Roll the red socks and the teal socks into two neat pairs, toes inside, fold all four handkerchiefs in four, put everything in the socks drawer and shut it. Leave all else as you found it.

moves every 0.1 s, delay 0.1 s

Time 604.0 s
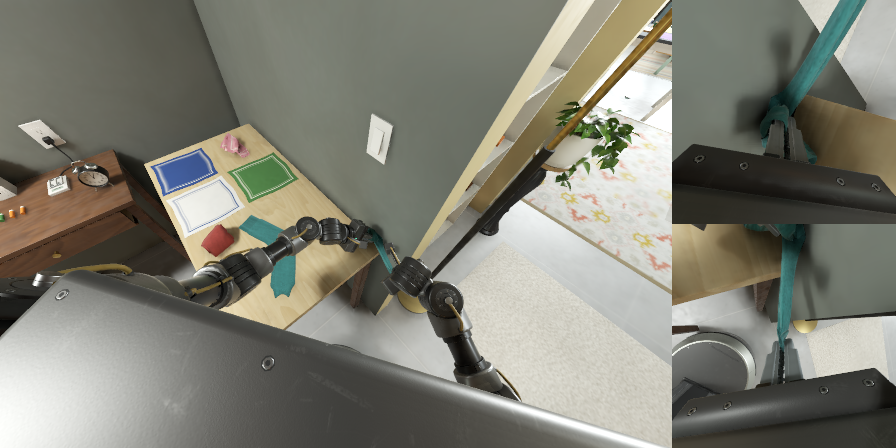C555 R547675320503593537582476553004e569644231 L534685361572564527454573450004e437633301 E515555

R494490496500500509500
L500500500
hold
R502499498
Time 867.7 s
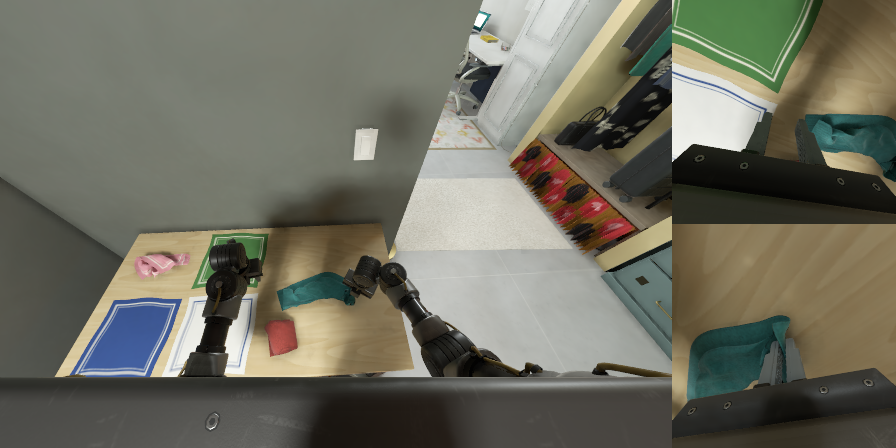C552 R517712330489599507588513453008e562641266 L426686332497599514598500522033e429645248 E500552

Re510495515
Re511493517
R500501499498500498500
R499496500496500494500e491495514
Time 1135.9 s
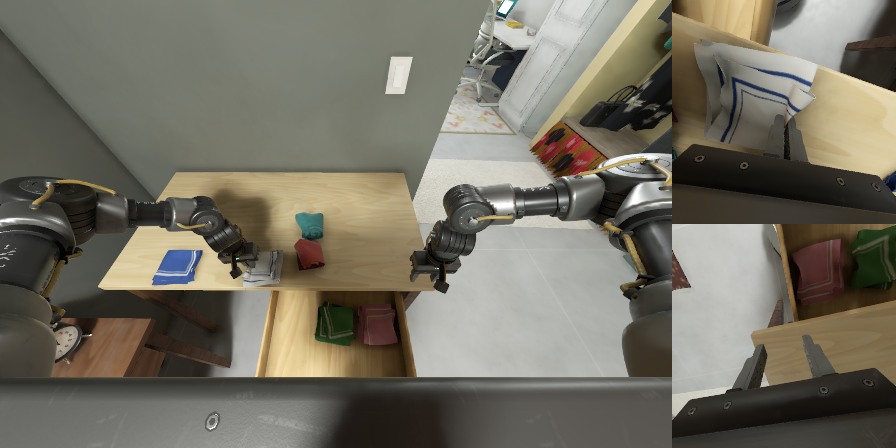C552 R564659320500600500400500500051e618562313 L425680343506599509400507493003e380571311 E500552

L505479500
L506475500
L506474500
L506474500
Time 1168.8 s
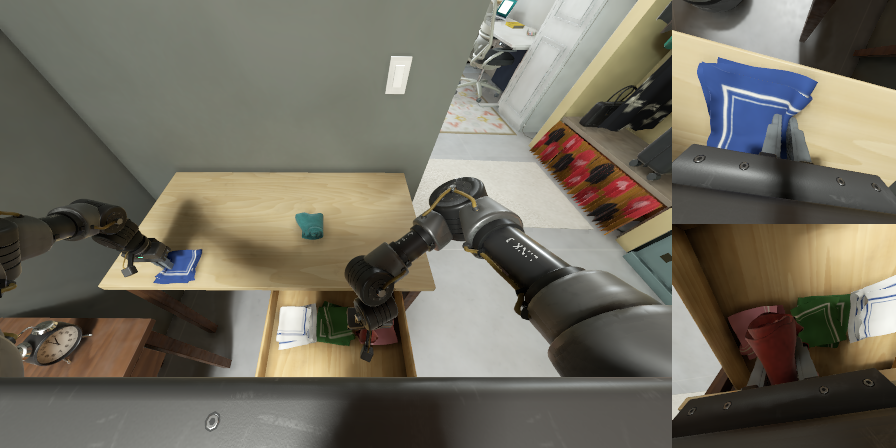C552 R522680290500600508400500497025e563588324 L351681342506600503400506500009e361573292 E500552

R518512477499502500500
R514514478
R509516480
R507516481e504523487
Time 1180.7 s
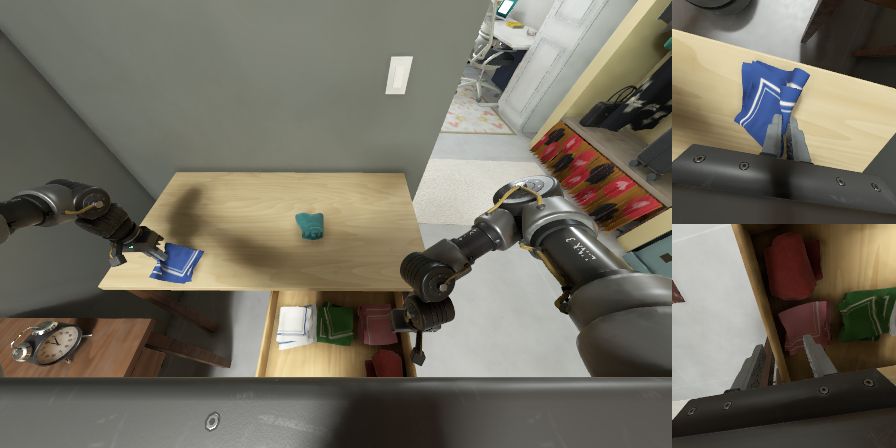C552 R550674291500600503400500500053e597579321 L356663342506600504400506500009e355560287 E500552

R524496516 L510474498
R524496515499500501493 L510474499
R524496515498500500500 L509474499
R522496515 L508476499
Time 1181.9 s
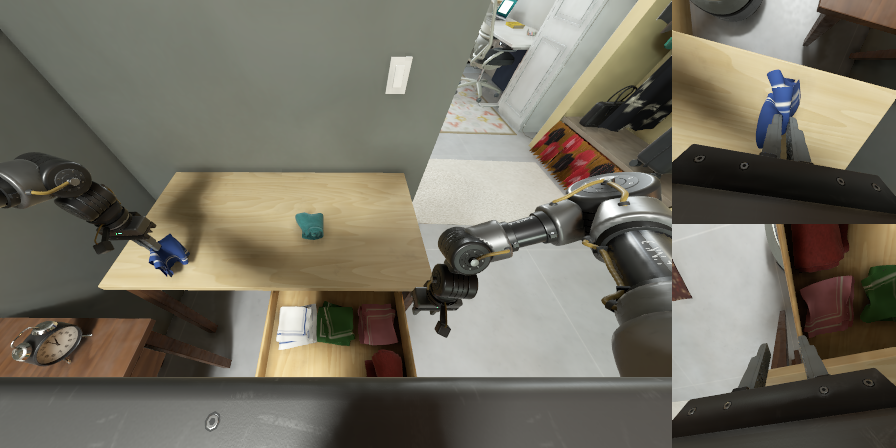C552 R564672300500600500400500500040e616571313 L361648341506600503400506500009e352553283 E500552

hold
hold
hold
hold
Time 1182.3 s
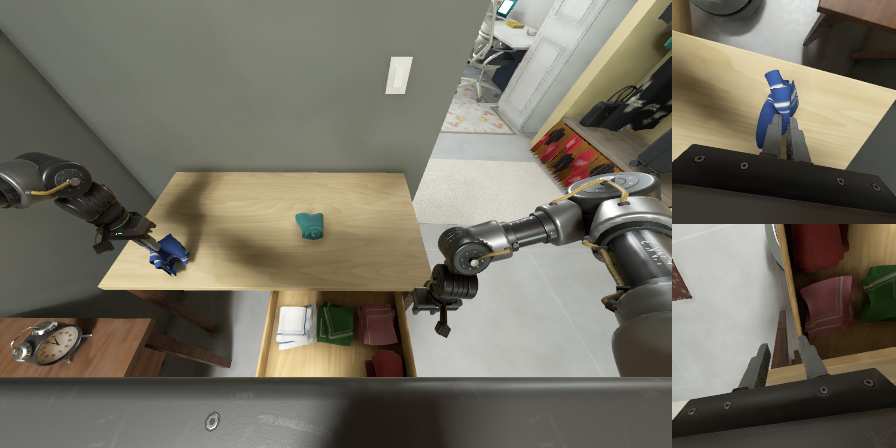C552 R564672300500600500400500500040e616571313 L361648341506600503400506500009e352553283 E500552

hold
hold
hold
hold
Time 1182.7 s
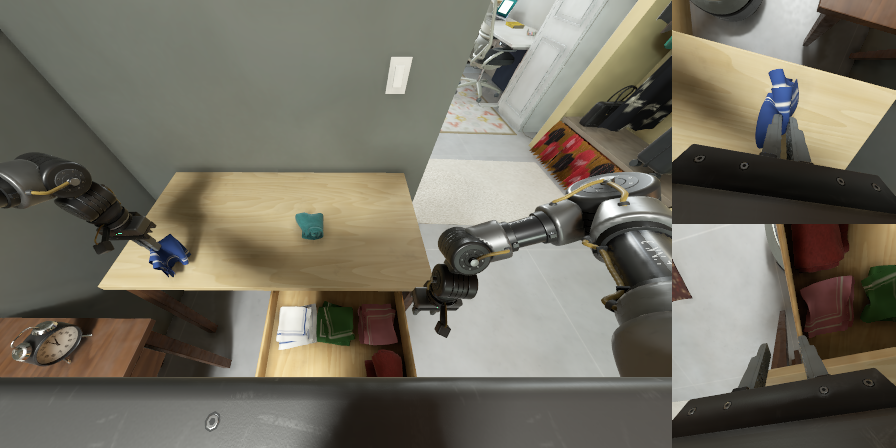C552 R564672300500600500400500500040e616571313 L361648341506600503400506500009e352553283 E500552

hold
hold
hold
hold
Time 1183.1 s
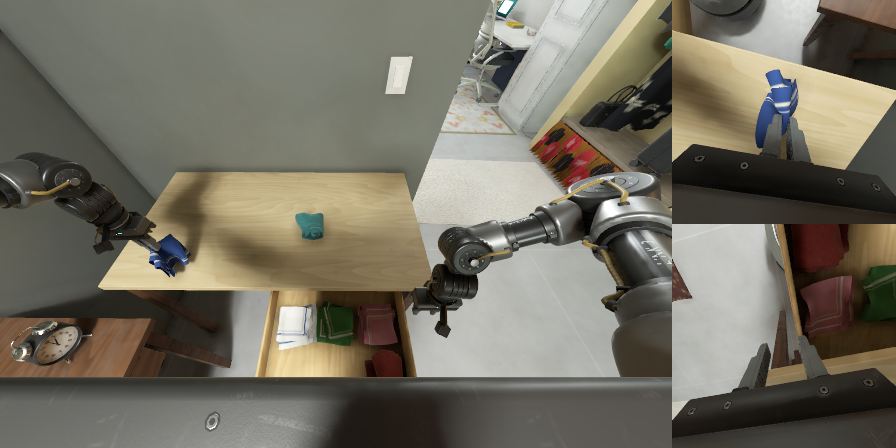C552 R564672300500600500400500500040e616571313 L361648341506600503400506500009e352553283 E500552

hold
hold
hold
hold
hold
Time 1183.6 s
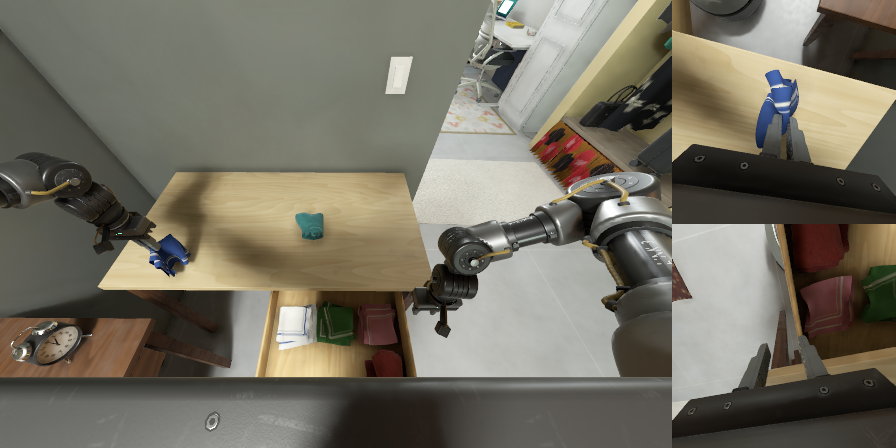C552 R564672300500600500400500500040e616571313 L361648341506600503400506500009e352553283 E500552

hold
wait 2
L514498496500500501500
L528496492500500502500
L534495490500500503500
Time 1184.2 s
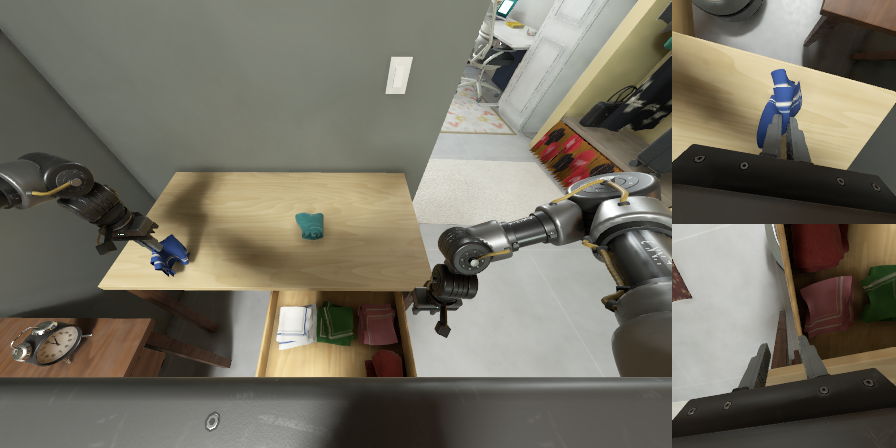C552 R564672300500600500400500500040e616571313 L366647339504600504400504500009e352553283 E500552

L534495490500500502500
L533495490500500502500
Re500500500 L533496490500500502500e505495508
L534496490499500502500
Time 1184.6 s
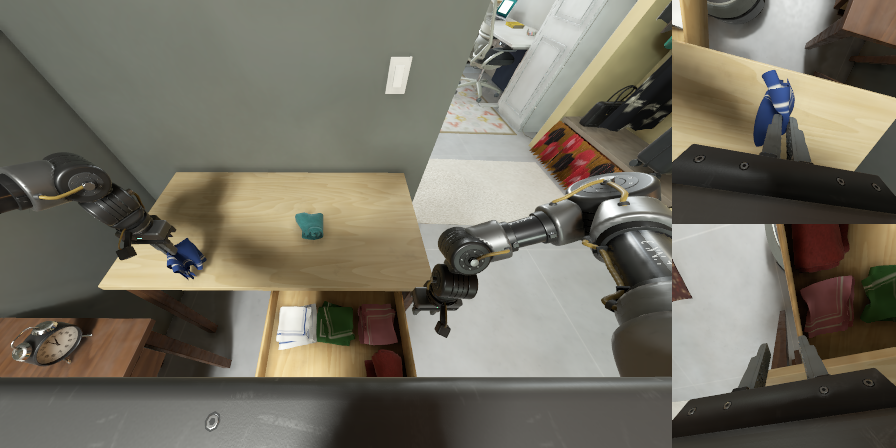C552 R564672300500600500400500500040e616571313 L380645335501600504400501500009e353552284 E500552

L534496489499500502500
L537498487
L539501484
L540503483
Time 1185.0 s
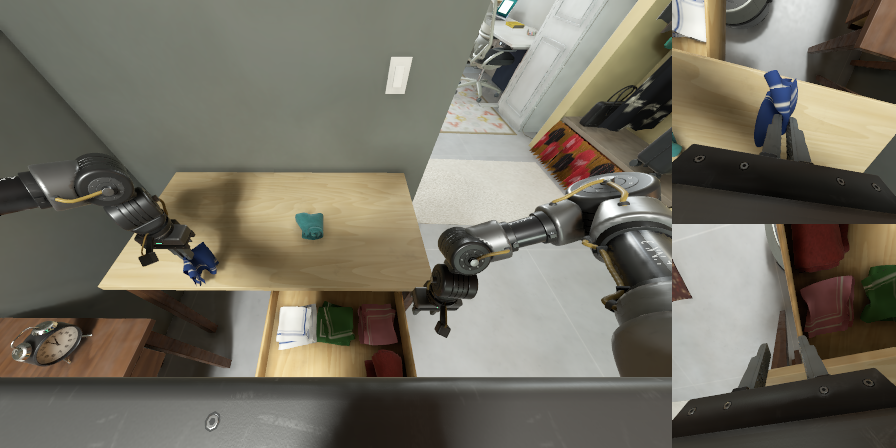C552 R564672300500600500400500500040e616571313 L396645330498600503400498500009e356552290 E500552

L540504483
L541504483
L541503484e518502523
L541503483500500499500e523502525
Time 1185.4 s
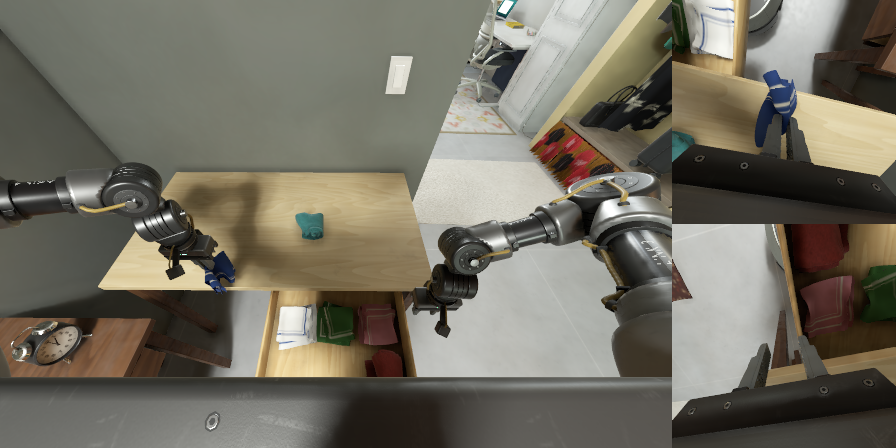C552 R564672300500600500400500500040e616571313 L413646323499600504400499500009e363553298 E500552

L541503483e525499527
L541504483e531495531
L540503483
L540503483
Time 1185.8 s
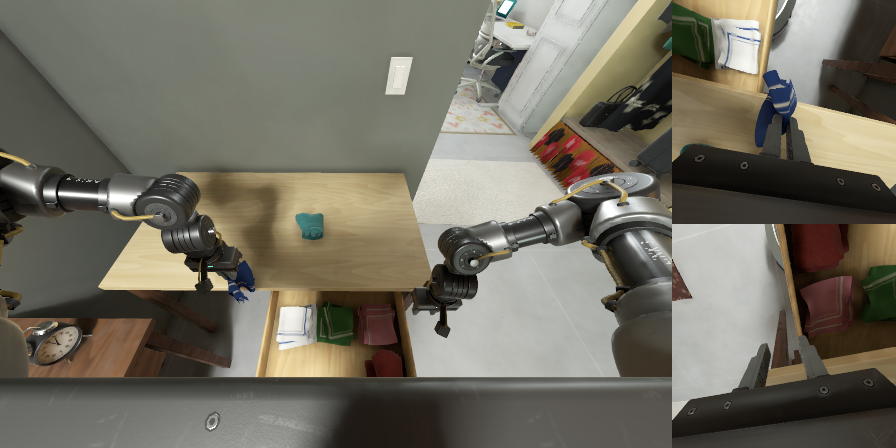C552 R564672300500600500400500500040e616572313 L430648315499600504400499500009e376553311 E500552

L541503483
L540503483500501499500
L540504483e550500525
L539506484e554497524
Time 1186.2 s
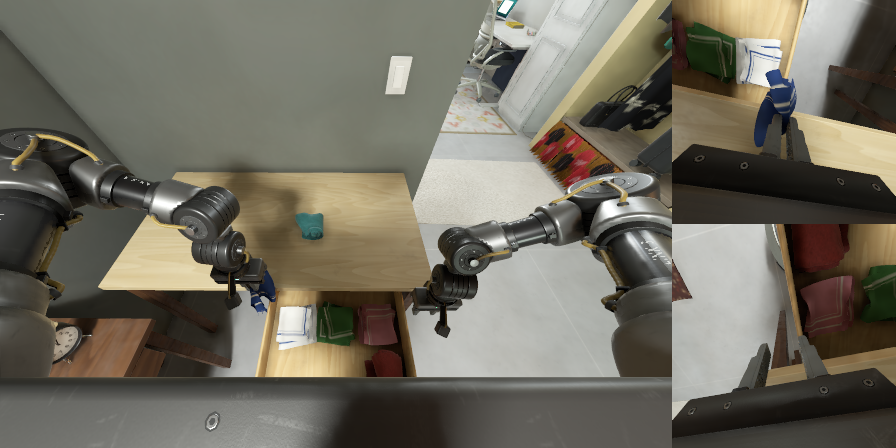C552 R564672300500600500400500500040e616571313 L447649308500600504400500500009e395555322 E500552

L537509484e553502520
L536510484
L535511483
L535511484
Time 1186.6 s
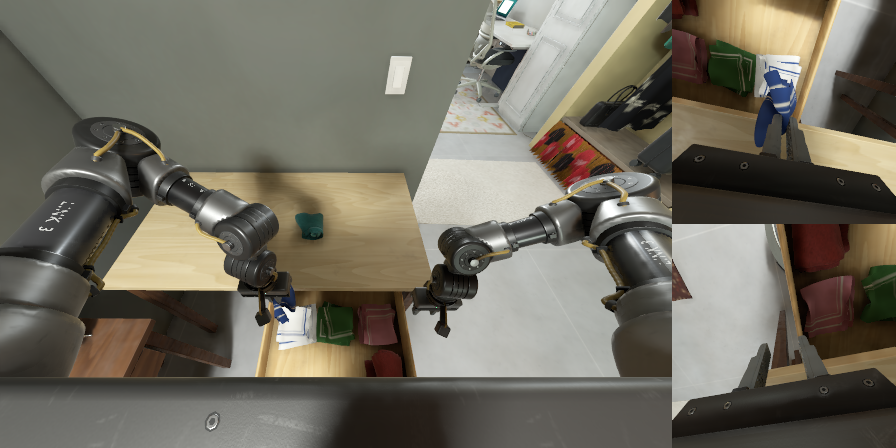C552 R564672300500600500400500500040e616572313 L462653302500600504400500500009e416558329 E500552

L535511484
L535510485
L536510484e551505501
L536510484e554499498
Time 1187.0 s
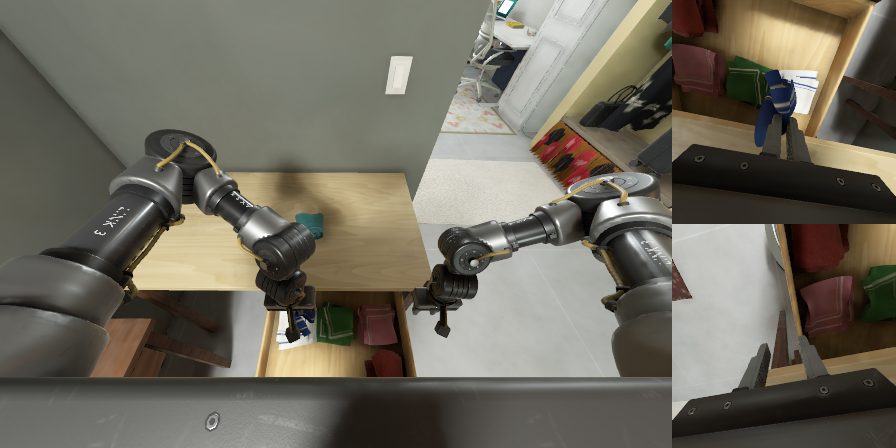C552 R564672300500600500400500500040e616571313 L477658295500600504400500500009e437563330 E500552

L533510485e548502495
L521506490
L507502496
R499499500
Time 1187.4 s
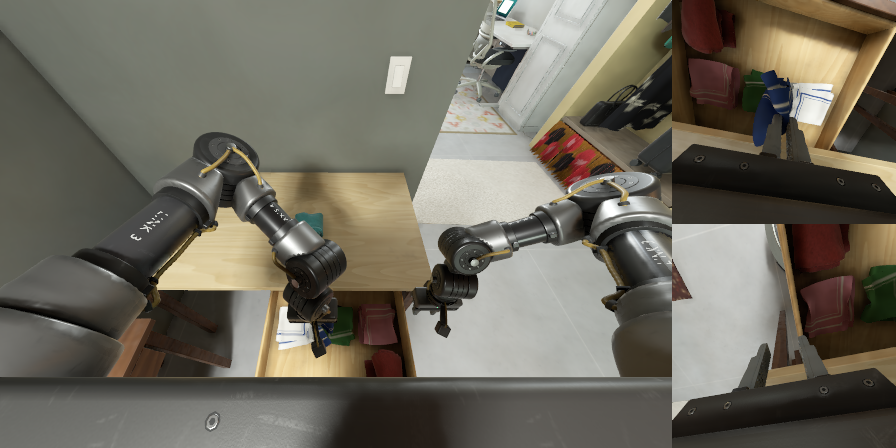C552 R563672300500600500400500500040e615571313 L486660291500600504400500500009e450564329 E500552

hold
hold
hold
hold
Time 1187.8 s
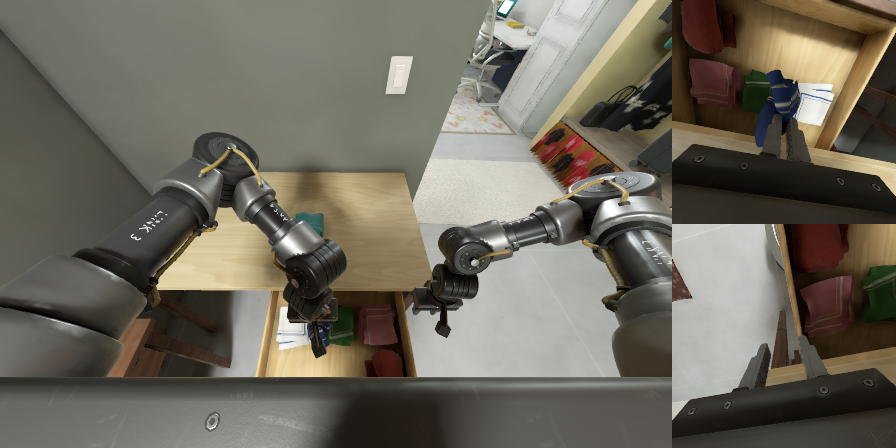C552 R564671300500600500400500500040e616571313 L486660291500600504400500500009e450564329 E500552

L501499500
hold
hold
hold
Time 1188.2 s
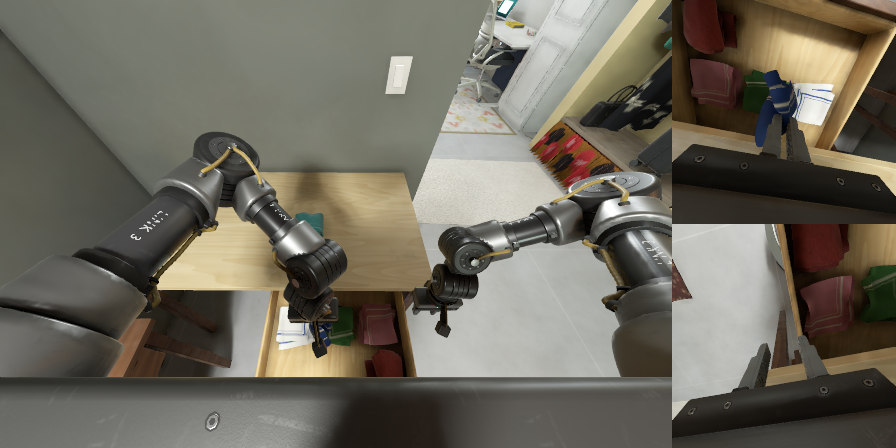C552 R564671300500600500400500500040e616571313 L487660291500600504400500500009e451564329 E500552

hold
L514504494
L528509487
L528511482
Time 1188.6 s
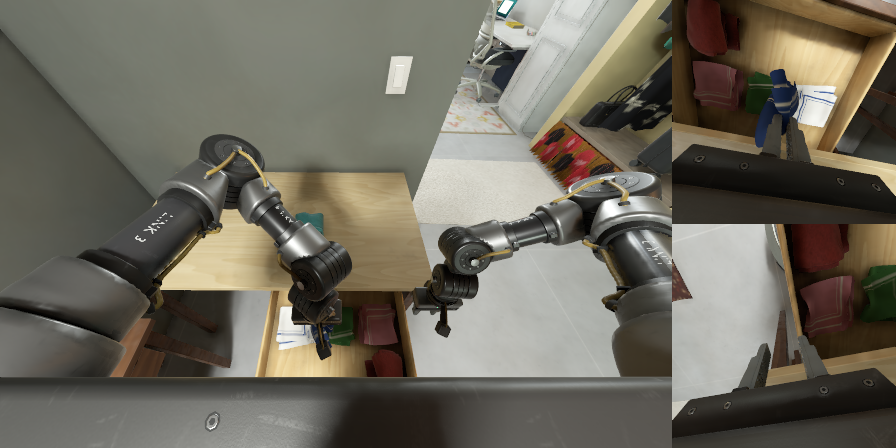C552 R564671300500600500400500500040e616571313 L492662288500600503400500500009e457566327 E500552

L522511480
L517512479
L515512479
L516511480
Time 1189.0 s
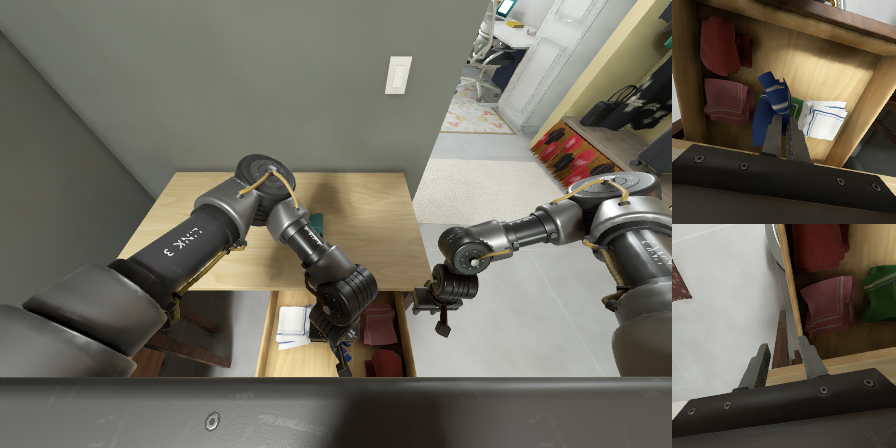C552 R564671300500600500400500500040e616571313 L500667280500600504400500500009e468573322 E500552

L516511479
L517512479
L515512480e517519485
L508512485e508519489
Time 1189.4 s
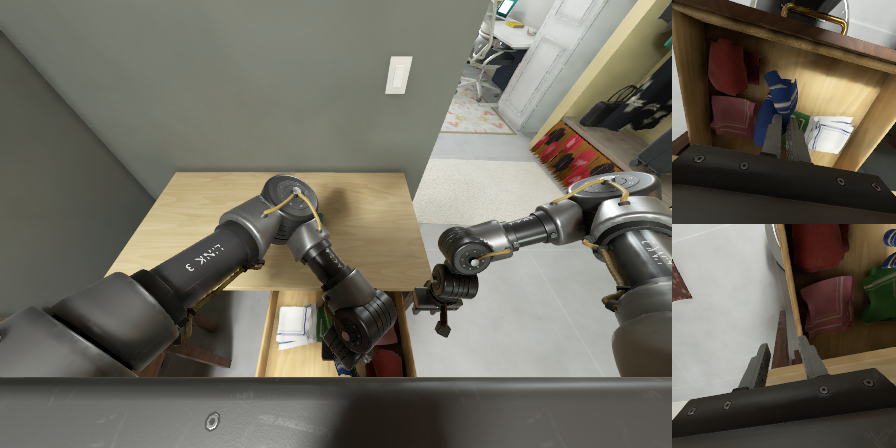C552 R564671300500600500400500500040e615571313 L507672271500600504400500500009e477579316 E500552

L501512490500500499500
L497513492500500498500
L496513493
L493513496500500498500
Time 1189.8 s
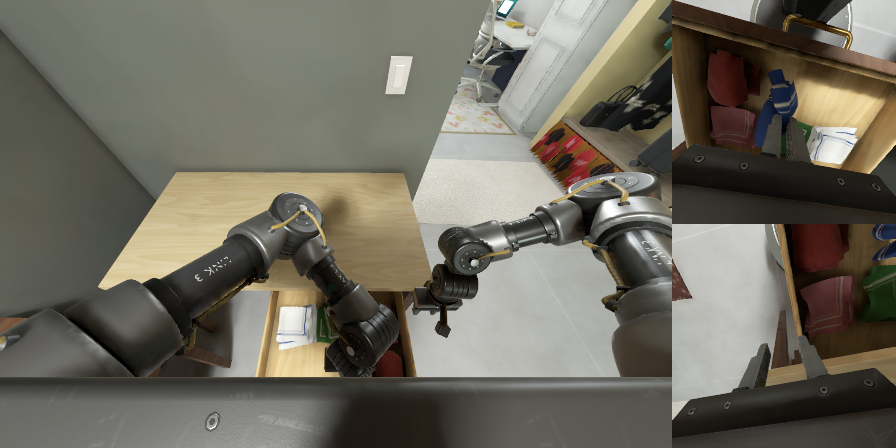C552 R564672300500600500400500500040e616571313 L507678267502600504400502500009e477586313 E500552

L490513499500500498500e482518501
L488513500500500497500e475523501
L487514500500499497500e475521501
L484515500500500497500e473519501
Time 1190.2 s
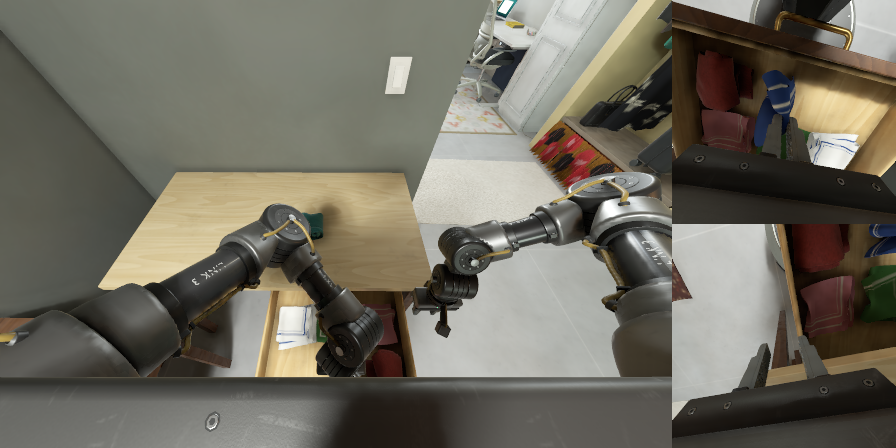C552 R564671300500600500400500500040e616571313 L502683267505600504400505500009e469594313 E500552

L481517500500500497500e465523500
L479518499500500496500e458526498
L479518500500500496500e457523498
L479516500500500497500e461516498
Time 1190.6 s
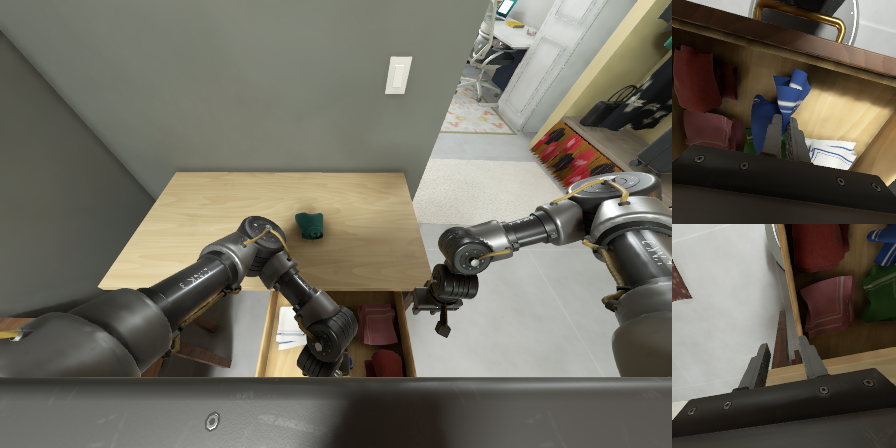C552 R564671300500600500400500500040e616571313 L494691267510599504400510500009e453603313 E500552

L480513500500500497500e460515496
L481512500500500497500e455517493
L480512500500500497500e455514492
L480511500500500497500e455513489
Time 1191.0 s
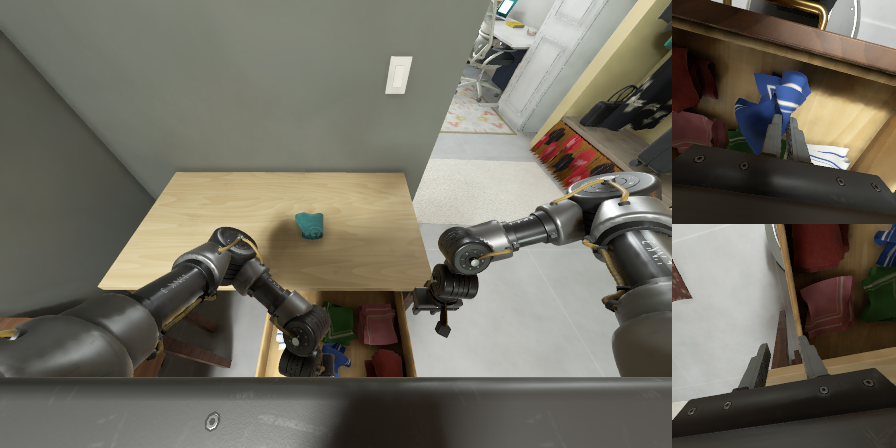C552 R564671300500600500400500500040e616571313 L485696267513599503401513500009e435610311 E500552

L480511500e452513486
L480509499500500498500
L479507499
L478506500e462502489
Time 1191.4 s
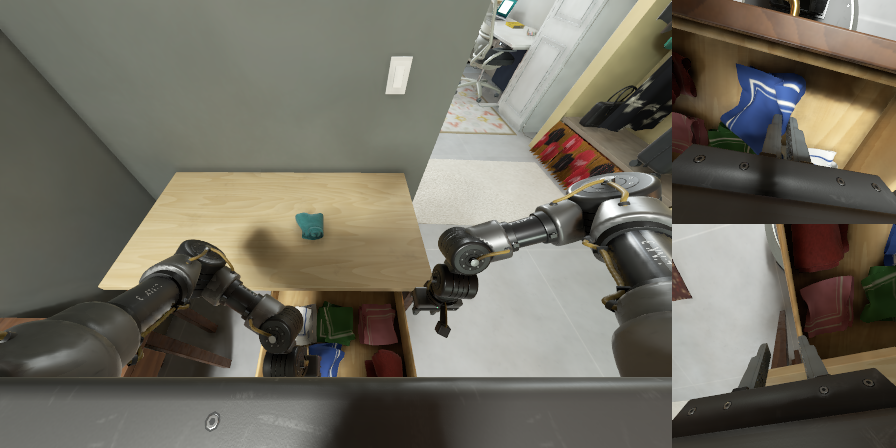C552 R564672300500600500400500500040e616571313 L477700267516599504401516500009e418613306 E500552

L478506500500500499500e458504484
L478506500e461501485
L480505500500500498500e469497490
L487503499e481497494
